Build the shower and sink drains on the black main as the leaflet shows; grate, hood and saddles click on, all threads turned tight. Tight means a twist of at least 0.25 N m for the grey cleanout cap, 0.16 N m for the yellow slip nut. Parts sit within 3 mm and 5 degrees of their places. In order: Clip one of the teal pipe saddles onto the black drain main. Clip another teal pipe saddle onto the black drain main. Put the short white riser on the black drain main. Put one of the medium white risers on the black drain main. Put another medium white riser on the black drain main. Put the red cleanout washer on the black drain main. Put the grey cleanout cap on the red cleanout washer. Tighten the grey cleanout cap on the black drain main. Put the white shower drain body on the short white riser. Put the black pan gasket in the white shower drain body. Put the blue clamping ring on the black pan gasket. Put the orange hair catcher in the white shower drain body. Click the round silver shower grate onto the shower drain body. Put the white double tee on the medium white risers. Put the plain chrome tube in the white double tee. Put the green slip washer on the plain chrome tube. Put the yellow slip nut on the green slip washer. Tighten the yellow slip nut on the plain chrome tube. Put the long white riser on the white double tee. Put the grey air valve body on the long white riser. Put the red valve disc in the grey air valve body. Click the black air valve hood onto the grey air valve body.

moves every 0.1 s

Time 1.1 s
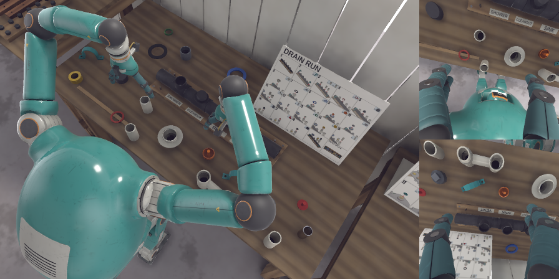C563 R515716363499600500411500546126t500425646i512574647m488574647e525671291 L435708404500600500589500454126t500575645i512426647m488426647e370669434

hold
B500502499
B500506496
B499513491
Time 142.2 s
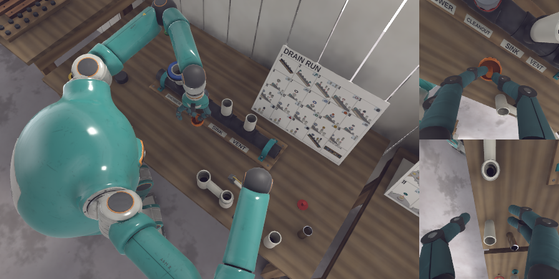C563 R529736310500600500564500577067t500457645i512542646m488541646e502681240 L486739396500600499598500481030t500512645i512490647m488440647e461681463

L478471544e454482532
L479471544
L479473544
L478472544
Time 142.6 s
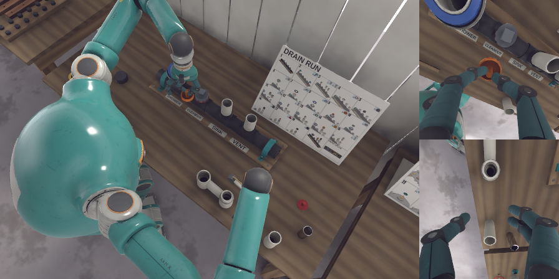C563 R529736310500600500564500577067t500457645i512542646m488541646e502681240 L477726415500600500598500482030t500512645i512490647m488440647e439674476

L478472544
L478476545
L479484543
L485499531
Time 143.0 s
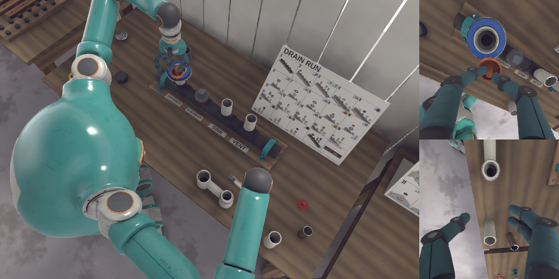C563 R529736310500600500564500577067t500457645i512542646m488541646e502681240 L468718434500600500598500482030t500512645i512490647m488440647e415671482

L492511517
L497511507
hold
L500501500
hold
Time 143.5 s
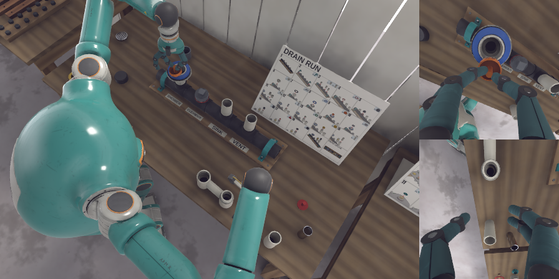C563 R529736310500600500564500577067t500457645i512542646m488541646e502681240 L466721436499600500598500481030t500512645i512490647m488440647e409671483

L501501501
L503502509
L505504518501500501500
L506505520501500502500
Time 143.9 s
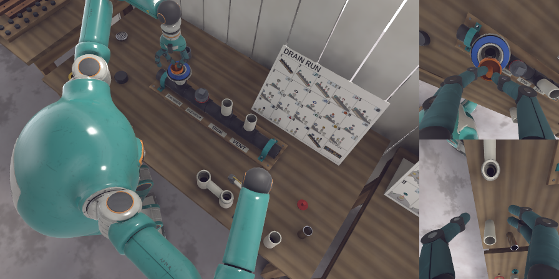C563 R529736310500600500564500577067t500457645i512542646m488541646e502681240 L468722441498600501598502482030t500512645i512490647m488440647e408672483

L505507516
L503508509
L501509504
L500511501
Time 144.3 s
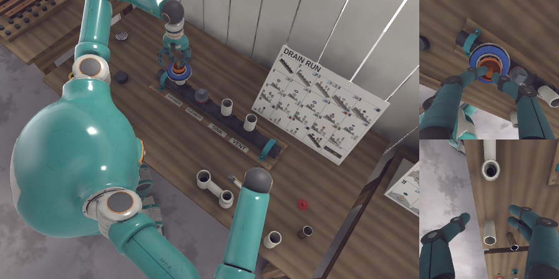C563 R529736310500600500564500577067t500457645i512542646m488541646e502681240 L469726445498600501598503481030t500512645i512490647m488440647e407673483

L500512500
L500511500
L500512500
L500512500
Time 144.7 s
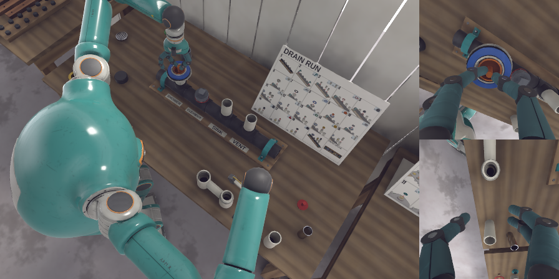C563 R529736310500600500564500577067t500457645i512542646m488541646e502681240 L469731445498600501598503481030t500512645i512490647m488440647e407674484

L500511500
L500507500
hold
hold
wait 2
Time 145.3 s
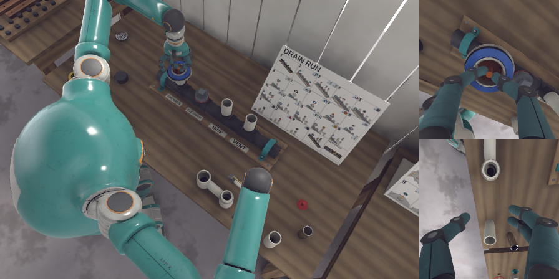C563 R529736310500600500564500577067t500457645i512542646m488541646e502681240 L469734445498600501598502481030t500512645i512490647m488440647e407674484

L499500499
hold
hold
hold
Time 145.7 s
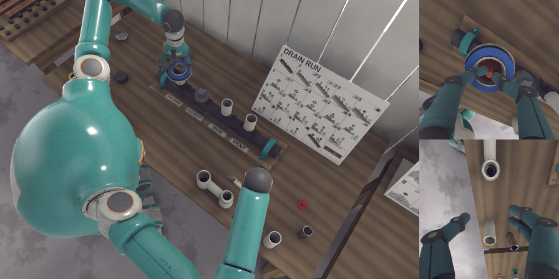C563 R529736310500600500564500577067t500457645i512542646m488541646e502681240 L469734445498600501598502481030t500512645i512490647m488440647e407674484

Lt500502499i500498500
hold
Lt500502499i500498500
Lt500503500i500498500
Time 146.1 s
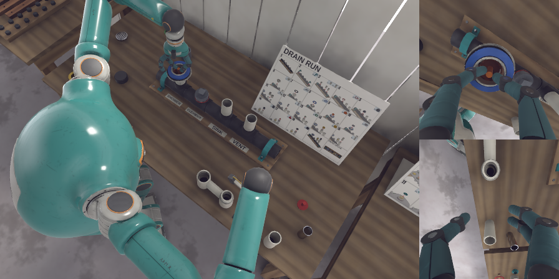C563 R529736310500600500564500577067t500457645i512542646m488541646e502681240 L469734445498600501598502481034t500514644i512488647m488440647e407674484

Lt500504501i500498500
Lt500502501
Lt500501501
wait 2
L500493500
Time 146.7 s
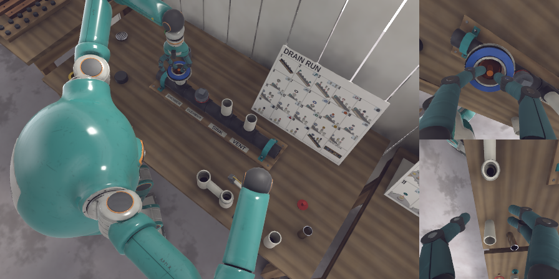C563 R529736310500600500564500577067t500457645i512542646m488541646e502681240 L469733445498600501598503481037t500517645i512486647m488440647e407674484

L500487500t500501501
L500484500t500501500i500499499
L500485500
L500491500
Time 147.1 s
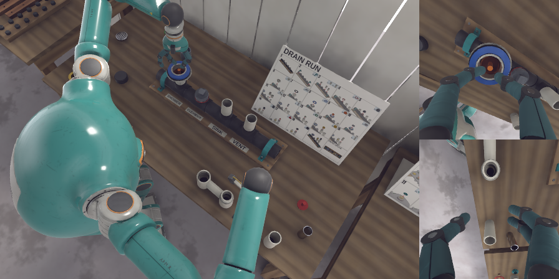C563 R529736310500600500564500577067t500457645i512542646m488541646e502681240 L469727445498600501598502481038t500518646i512486646m488440647e407673483

L500497500t500499500
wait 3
Lt500501500
Lt500509503i500492503m500497500
Lt500527506i500472506m500493501
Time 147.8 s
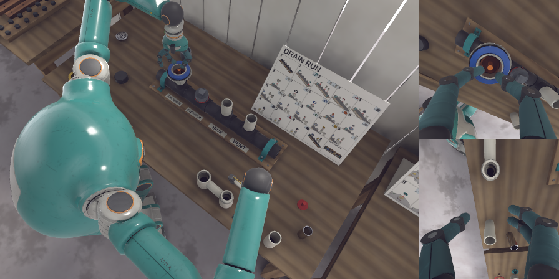C563 R529736310500600500564500577067t500457645i512542646m488541646e502681240 L469727445498600501598502481046t500523648i512481648m488438647e407673483

Lt500543503i500455503m500489500
Lt500546497i500452497m500490500
Lt500532494i500466494m500494499
hold
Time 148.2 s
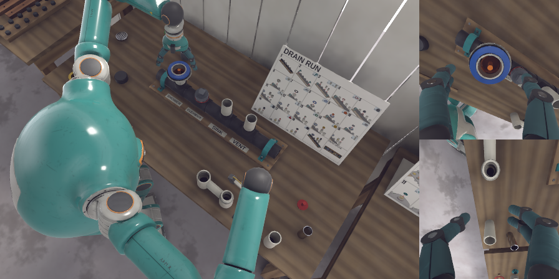C563 R529736310500600500564500577067t500457645i512542646m488541646e502681240 L469727445498600501598502481126t500571647i512430648m488426647e407673483

Lt500506498
hold
L500498501t500496500i500504500m500504500
L498490504t500488500i500512500m500512500
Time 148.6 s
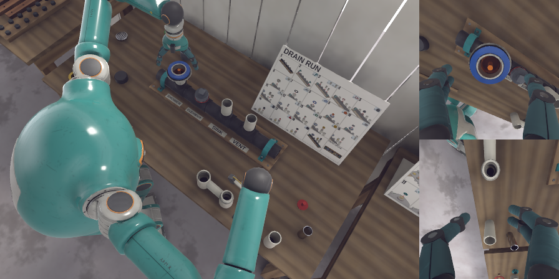C563 R529736310500600500564500577067t500457645i512542646m488541646e502681240 L469727445498600501598502481126t500573646i512427647m488427647e407673483

L494483509i500512500m500512500
L485492524t500491499i500511499m500511499
L477506540t500493500i500511500m500511500
L473516547t500494500i500511500m500512500e449494491
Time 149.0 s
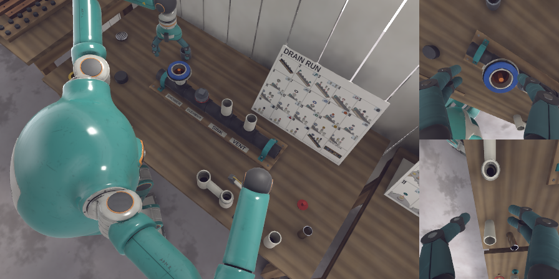C563 R529736310500600500564500577067t500457645i512542646m488541646e502681240 L461725458498600501598503482097t500559646i512445647m488445647e395670482

L472519548t500494500i500511500m500511500e454495488
L471520548500500499500t500494499i500505500m500505500e459495486
L469520548t500493499i500504500m500504500e463494485
L468520546t500494500i500501500m500501500e470495486
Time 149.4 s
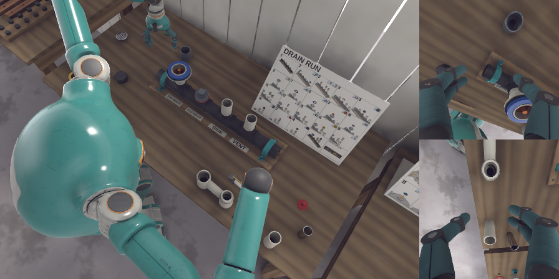C563 R529736310500600500564500577067t500457645i512542646m488541646e502681240 L448733478498600500598502482081t500551645i512453647m488453647e377668476

L466521544t500492501i500510500m500511500
L464520542t500499500i500501500m500501500
L463520541t500493500i500506500m500506500
L461520540t500500499i500497500m500496500e483499489
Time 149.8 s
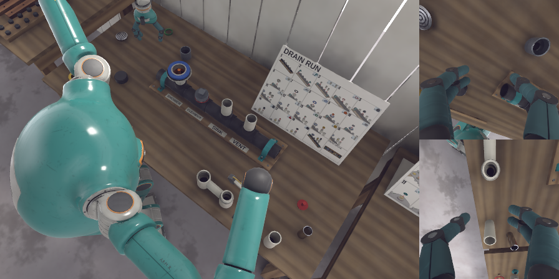C563 R529736310500600500564500577067t500457645i512542646m488541646e502681240 L433742497498600500598502481070t500545646i512458647m488458647e367666471

L459521538500500499500m500497500e485501491
L458521537t500502500e488501493
L457520536e491501495
L458520534e494503497
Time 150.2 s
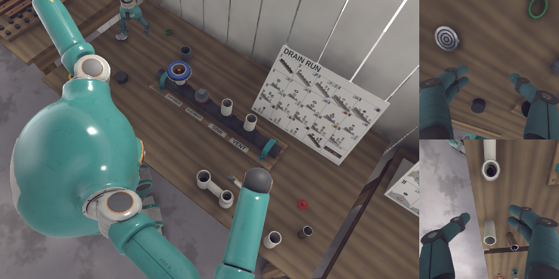C563 R529736310500600500564500577067t500457645i512542646m488541646e502681240 L414751513499600499598500482074t500547645i512455647m488455647e362666468

L457520534e496505499
L457520533501500500500e498507501
L459518530
L466515524
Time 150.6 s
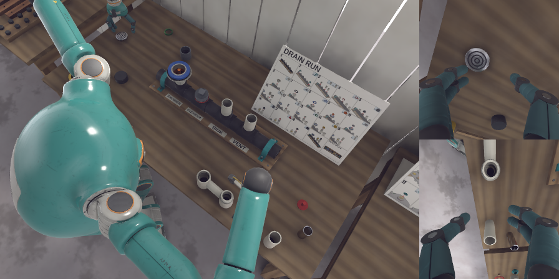C563 R529736310500600500564500577067t500457645i512542646m488541646e502681240 L396760526500600500598500482075t500547646i512455647m488455647e361669468

L476510517
L487505509
hold
hold
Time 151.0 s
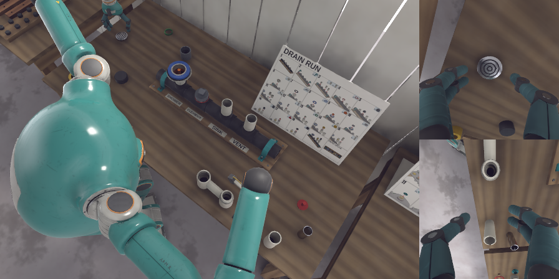C563 R529736310500600500564500577067t500457645i512542646m488541646e502681240 L391762530499600500598501482075t500547646i512455647m488455647e362670469

L501500499500500499500
hold
L500500500500500500500
L501502500
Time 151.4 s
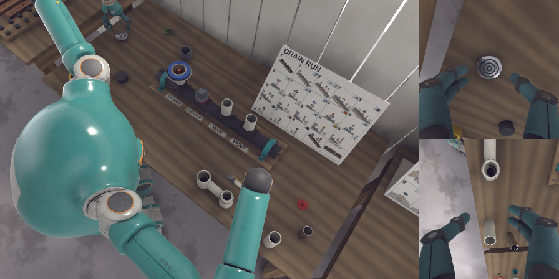C563 R529736310500600500564500577067t500457645i512542646m488541646e502681240 L391762530500600500598500482075t500547646i512455647m488455647e362671469

L501509500t500495500i500504500m500504500
L501517499t500498500i500502500m500501500
L501522499t500494500i500505500m500505500
L501522499t500501500i500499500m500499500e505508506
